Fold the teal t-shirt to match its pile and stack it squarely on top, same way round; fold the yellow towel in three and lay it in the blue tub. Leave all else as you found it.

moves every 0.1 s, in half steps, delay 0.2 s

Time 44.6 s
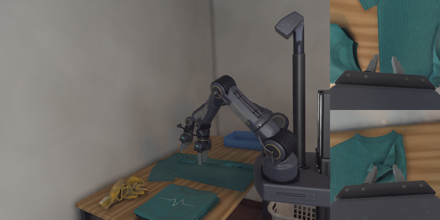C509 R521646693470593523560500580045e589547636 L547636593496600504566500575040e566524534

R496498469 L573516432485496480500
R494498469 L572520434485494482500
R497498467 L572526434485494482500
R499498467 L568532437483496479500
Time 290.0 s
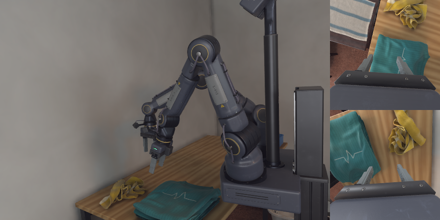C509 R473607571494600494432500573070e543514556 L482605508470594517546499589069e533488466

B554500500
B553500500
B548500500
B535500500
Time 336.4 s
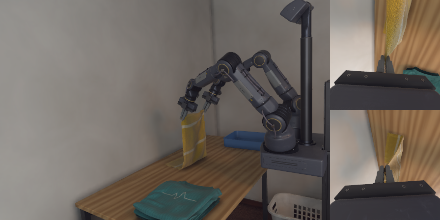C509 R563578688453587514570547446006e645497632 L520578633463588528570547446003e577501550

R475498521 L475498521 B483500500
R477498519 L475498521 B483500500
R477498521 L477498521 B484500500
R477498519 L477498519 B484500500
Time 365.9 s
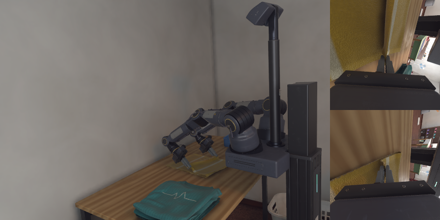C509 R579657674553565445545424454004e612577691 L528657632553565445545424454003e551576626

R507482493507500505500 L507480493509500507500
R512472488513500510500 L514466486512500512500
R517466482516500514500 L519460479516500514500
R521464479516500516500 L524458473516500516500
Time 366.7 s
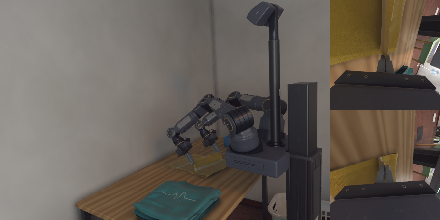C509 R584647669542580457555440442004e625557697 L535645626541581458556441442003e570550631

R524472471516500516500 L529468468516500514500
R526476474514500514500 L531472466516500514500
R526476474514500512500 L532472464514500514500
R524478473514500512500 L532474464514500514500
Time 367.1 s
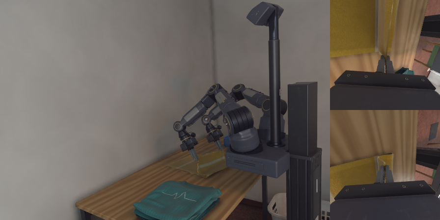C509 R588642664533588465561452437004e633545698 L540640621534588466561452437003e581537628

R524478471516500514500 L531474466514500514500
R524478473518500517500 L531476466518500517500
R522480477518500517500 L527478470517500519500
L515488482509500509500
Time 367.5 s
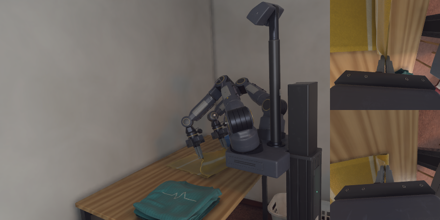C509 R594638659523594476565467432004e638534695 L547634613523595477566467432003e591525623

R498500500498500498500 L498502500496500497500
R484512516488500488500 L482516515488500488500
R476518523482500483500 L474524525484500484500
R476520525482500483500 L472528528482500483500
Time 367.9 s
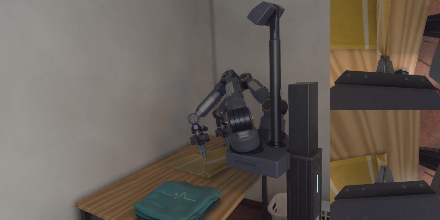C509 R595637658521595478566470431004e638534695 L548633612521595479566470431003e592525622

R476520523484500484500 L472530526482500483500
R476522523484500484500 L472530526482500483500
R476524523483500481500 L474530525483500481500
R476528523483500481500 L474532525483500481500
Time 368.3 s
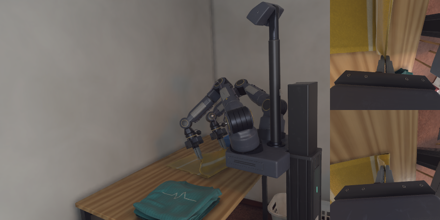C509 R589641663532589467561454436004e632545698 L543640618532589467562454436003e581538628

R479528521482500483500 L474534525482500483500
R479528521480500483500 L476534523482500483500
R479530521481500481500 L476536523481500481500
R479536519482498483500 L477538521483500481500
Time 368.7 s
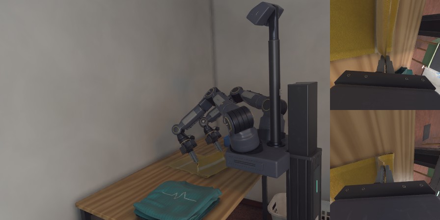C509 R585647668542579456554439443004e624559697 L537646624542579456555439443003e569552631

R481536519486498486500 L479538519486500486500
R486532514488500488500 L486532514490498488500
R493524509491500491500 L493522507491498491500
R497512504 L498512502
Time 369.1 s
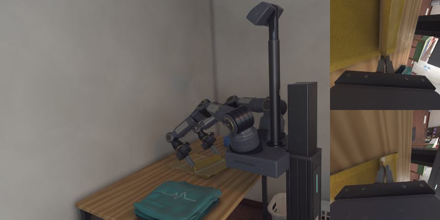C509 R580655673552566446546425452004e615573693 L532655629552567446546425452003e556568629

R500502500498500498500
hold
hold
R500496498500500500520 L500494498498502498521
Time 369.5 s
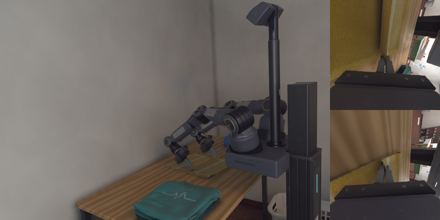C509 R579657674553564445544423454004e613576691 L532657629553565445545424454003e554572628

R500492500500500500529 L498488498498502498530
R495490507 L494488501
R492490513 L487490508
R488494514 L482494512
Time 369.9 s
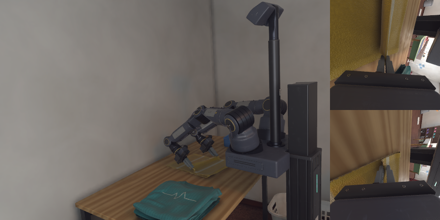C509 R579656674553564445544423454022e612576691 L531656629553564445544423454003e554572627

R486496516 L482498514500500500519
R486498516 L484498514
R486498516 L484498514
R485496518502498502500 L484498516502500502500
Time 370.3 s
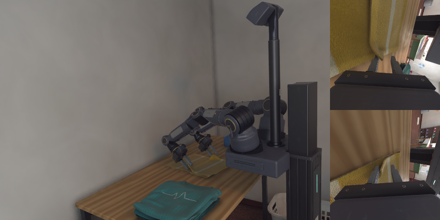C509 R576655678553564445544423454033e609578689 L528655632553564444544423454034e549575625

R484496516505498505500 L484498516505500505500
R486496516507500507500 L486496516507500505500
R486494516507500507500 L486494514507500505500
R486492516505500505500 L486492514507500507500
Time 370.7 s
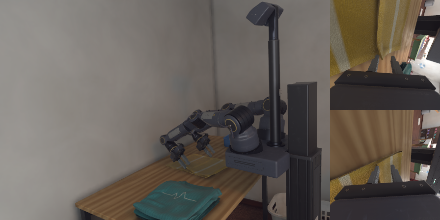C509 R573655682552566446546425452033e607579686 L524655636552566446546425452034e546577623

R484492514505500505500 L484492516507500507500
R488492510505500505500 L488492512
R491494509505500505500 L493494507504500503500
L497496504
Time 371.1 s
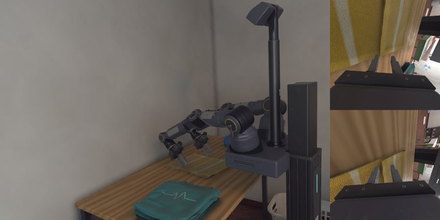C509 R569654685549570449549429449033e605578685 L521653639549570449549429449034e544577622

R500498500
hold
hold
L503498496
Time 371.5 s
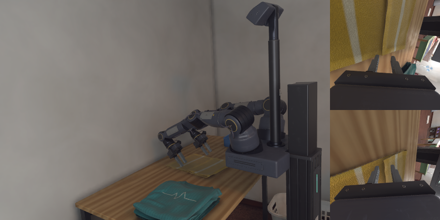C509 R568653686548572450550430448033e605578685 L520653640549571450549430448034e544577622

hold
R503498496
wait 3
R495494505505500505511 L493494505505500505510
R486488516511500510500 L486490516511500510500
R474484528516500516500 L474484526516500516500
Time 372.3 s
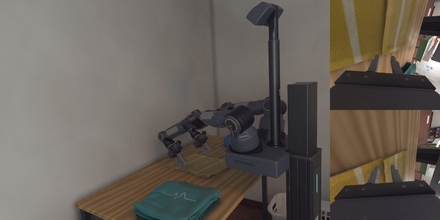C509 R568653686548572450550431448033e605577686 L520653640549572450549430448034e544576623

R465484535519500519500 L467484534521500521500
R462484537523500522500 L464484537523500524500
R464488537525500524500 L464488537523500524500
R466492539525500524500 L465492535525500524500
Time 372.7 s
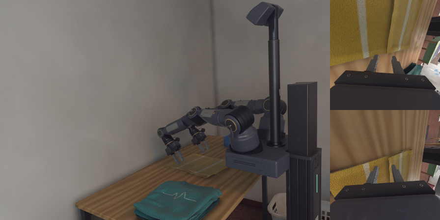C509 R561650693538584461558446440044e606571687 L513650648538584461558446439044e546569624

R464496539523500524500 L464496537525500524500
R462500541523500522500e500482498 L462502541523500524500
R457506544525502524500e494486497 L457508544525500524500
R455514544525500524500 L455514544525500524500
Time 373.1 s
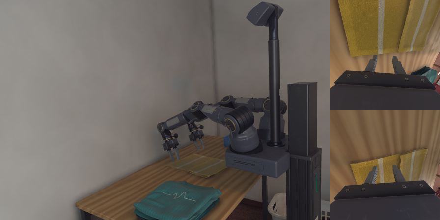C509 R553649702523594476566467432044e608565688 L505649656523594476565467432044e549563625

R457520542523500522500 L457520544523500522500
R466520536519500519500 L466520537519500519500
R478520525514500514500 L476520525514500514500
R490512513 L488510514509500507500
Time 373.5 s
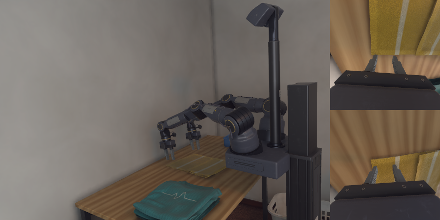C509 R545653710510599490569486429044e607565688 L497653664510599490569486429044e549565626

R498504502504500503500
hold
hold
hold
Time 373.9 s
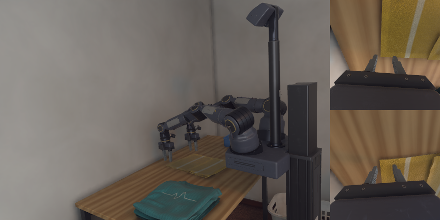C509 R543655712505600495569493428044e607565688 L494655667505600495569493428044e549566625

hold
hold
L503498496
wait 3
R500510498 L501512496
R500522498 L501524496
R501528496 L503532496
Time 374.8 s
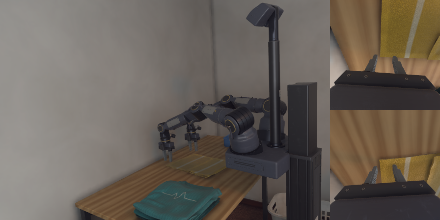C509 R543655712505600495569493428044e607566688 L495655667505600495569493428044e549566626

R500524498 L502526498
R501516496 L502516498
hold
hold
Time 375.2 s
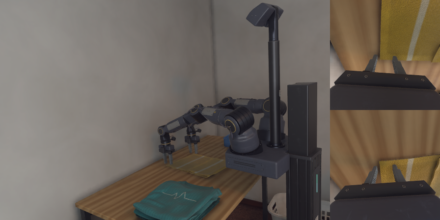C509 R543661712505600495569493428044e606570687 L495661667505600495569493428044e548570625

hold
R502500498 L502500498
R502502498 L502502498
R502504498 L503504496
R502506498 L501504496
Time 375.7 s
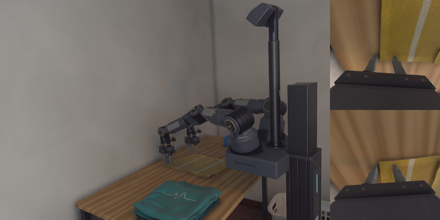C509 R543661712505600495569493428044e606570687 L495662667505600495569493428044e548570625

R503506496 L503506496
R503506496 L502506498
R502504498 L502506498
R502504498 L503506496
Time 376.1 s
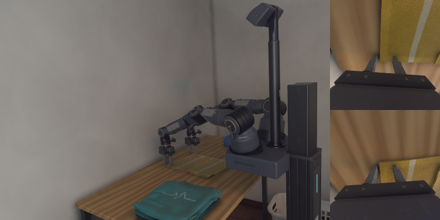C509 R543663712505600495569493428044e606571687 L495663667505600495569493428044e548571625

R503506496500500500496 L503506496500500502497
R503506496 L503506494
R505506495500500500492 L505506493500500500492
R505506493
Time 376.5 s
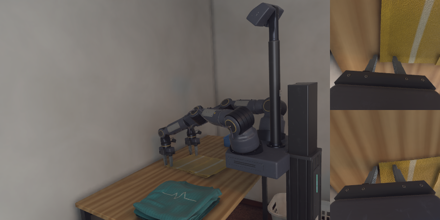C509 R543663712505600495569493428044e606572687 L495663667504600495569494428042e548572625

R507504491500500500495 L507504493500500500496
L507506491
R507504493500500500496 L507504491500500500497
R507504493
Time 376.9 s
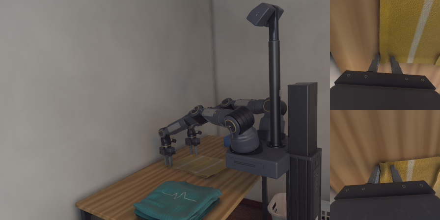C509 R544663711505600495569493428033e607571688 L495663666504600495569494428032e549570626

R505506493500500500496 L505506493500500500496
R505504493 L505504493
R505504493500500500496 L505504493500500500496
R507504493 L507504493
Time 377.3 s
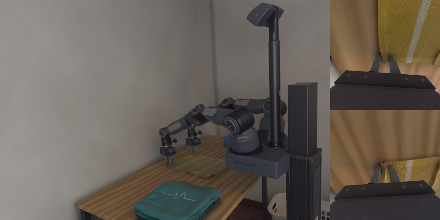C509 R544663711505600495569493428024e608570688 L496663665504600495569494428024e550569626

R507506493500500500496 L505504493500500500496
R507504493 L507504493
R505504493500500500496 L505506493500500500496
R507506493 L505504493
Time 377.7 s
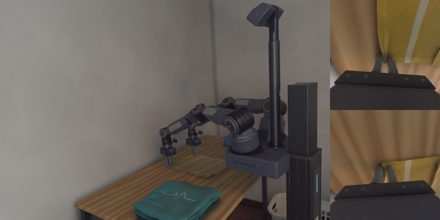C509 R545663710505600495569493428016e608569689 L497663665504600495569494428016e551568627

R507506493500500500494 L505504493500500500494
R507504491500500500494 L507504491500500500494
R507506493 L507506491
hold
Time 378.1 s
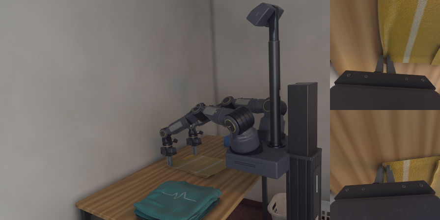C509 R546663709505600495569493428006e609568689 L498663664504600495569494428006e552567627

R505504495 L505504493
R505504495500500500490 L503504494498500500490
hold
R503506496
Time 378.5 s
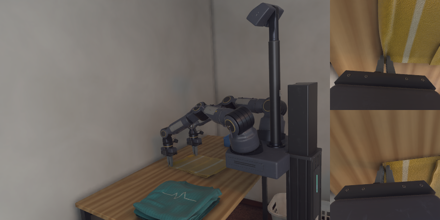C509 R546663709504600495569493428005e610567690 L498663663504600496569494428005e553567627

R503506496 L503506496
hold
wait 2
R503494494 L503494494
R505482493 L505482493
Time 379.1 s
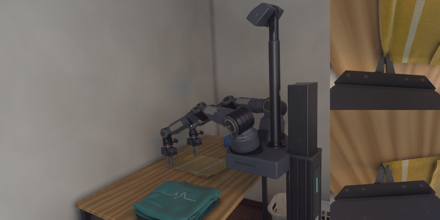C509 R546663709504600495569494428005e610567690 L498663663505600495569493428005e553567627

R507466491498500500500 L509466491
R510454489 L512452490
R513446484500498500500 L514446484502500500500
R517448480502498500500 L519448481
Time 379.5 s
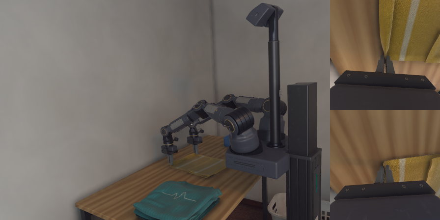C509 R547657707505600494569493428004e612562691 L500657662505600495569493428004e556561628

R522452477 L522452477502500502500
R524456475502500502500 L524456475502500502500
R526458472502500502500 L526458472502500502500
R529460470502500502500 L529462470502500502500
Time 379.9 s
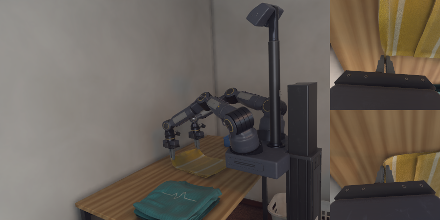C509 R552646702503600496570495428004e617552692 L504646657504600497569495428004e562549628

R531464468504500503500 L529464468504500503500
R531470466504500503500 L531470466504500503500
R534474464505500505500 L534474464505500505500
R534476463505500507500 L534478463505500507500
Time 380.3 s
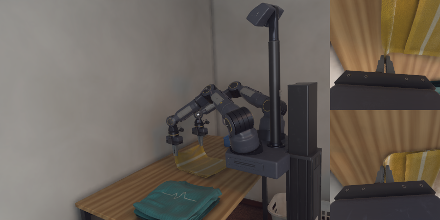C509 R557640697502600498570497428004e624542693 L510640652502600499569498428004e570539627

R536478463507500507500 L534480463507500507500
R536482463507500505500 L534482463505500507500
R536486463505500505500 L534484463505500505500
R534488461505500505500 L536488463505500505500
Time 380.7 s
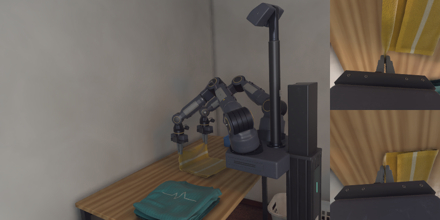C509 R565636689497600503570504428004e630532691 L517636644497600503569504428004e578530624

R529490468505500505500 L529492468505500505500
R520492475503500505500e506474487 L522494477503500505500
R512496488 L512498488
R505498495 L505498495
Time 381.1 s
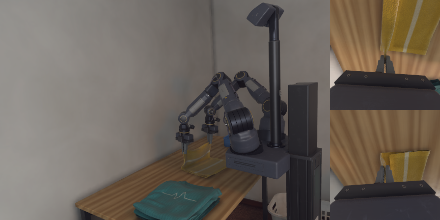C509 R570634683494600505569508428004e633525689 L522634638494600506569508428004e583523621

hold
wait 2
L500498498502500500500
R498498498502500500500
R498498500
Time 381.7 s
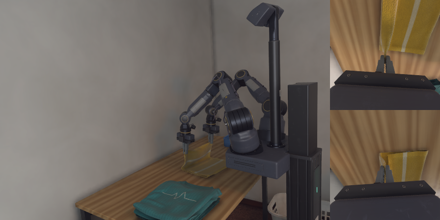C509 R571634683494600505569508428004e634525688 L523634638494600506569508428004e583523621

hold
L500500500
hold
hold
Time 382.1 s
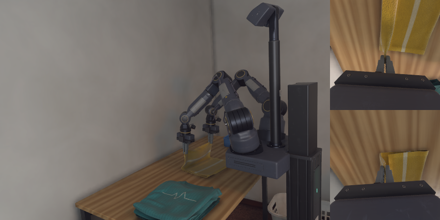C509 R571634683494600506569508428004e633525688 L523634638494600506569508428004e583523621

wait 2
R498498500 L498498500 B499500500
R495498503 L495498503 B497500500
R493498505 L493498505 B495500500
R491498507 L493498507 B494500500
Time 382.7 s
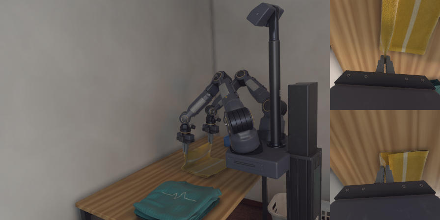C509 R571634683494600506569508428004e633525688 L523634638494600506569508428004e583523620

R491500509 L491498509 B492500500
R486500512 L486500512 B491500500
R486498512 L484500512 B489500500
R484496514 L484498516 B488500500
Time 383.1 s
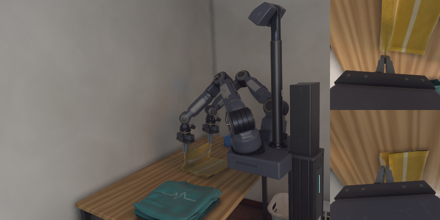C509 R571634683495600506569508428004e635526686 L523634638494600506569508428004e584525619

R484498516 L484498516 B487500500
R481498519 L481498517 B486500501
R479500521 L477498521 B485500501
R477498521 L477498521 B484500500
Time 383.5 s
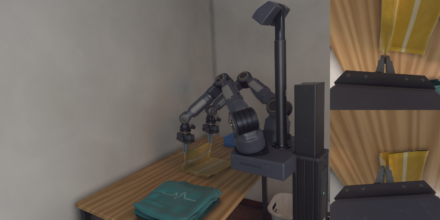C509 R571634683495600505569508428004e637529683 L523634638494600506569508428004e585527617

R477498521 L477500521 B483500500
R479498521 L479498521 B483500500
R477498521 L476498523 B483500500
R474500523 L476500525 B483500500
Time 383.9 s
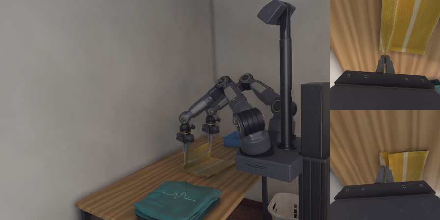C509 R570634683494600506569508428004e639532679 L523634638494600506569508428004e587530613

R474498525 L476500523 B482500500
R476498523 L476498523 B483500500
R479496521 L477498521 B483500500
R477498521502500502500 L477498521 B483500501
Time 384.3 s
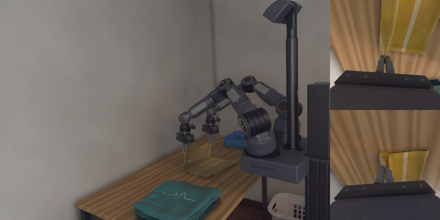C509 R570634683494600506569508428004e641536675 L523634638494600506569508428004e588534609

R479498521 L479498521 B484500501
R481498519 L479496519 B485500500
R481500519 L479500519 B486500500
R481498517 L482500515 B486500500
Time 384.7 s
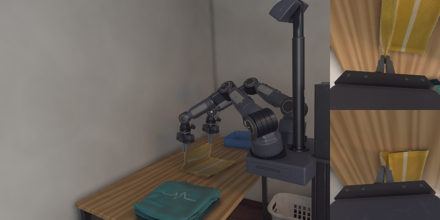C509 R570634683494600506570508429004e643539670 L523634638494600506569508428004e589538605

R484496514 L486498514 B488500500
R486498514 L486498514 B489500500
R488498512 L488498512 B491500500
R488500510 L488500510 B492500500
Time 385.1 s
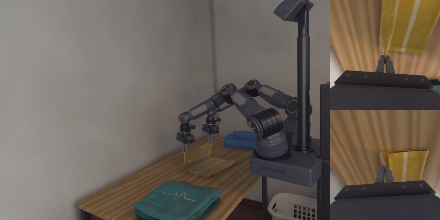C509 R571634683494600506569508429004e644542667 L523634638494600506569508428004e589541602

R491498507 L493498507 B494500500
R495496503 L495498503 B495500500
R498498502 L496498501
hold
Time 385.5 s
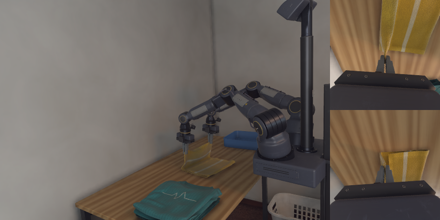C509 R570634683494600506569509429004e645544664 L523634638494600506569508428004e590543600

hold
L500498500
R500498498
hold
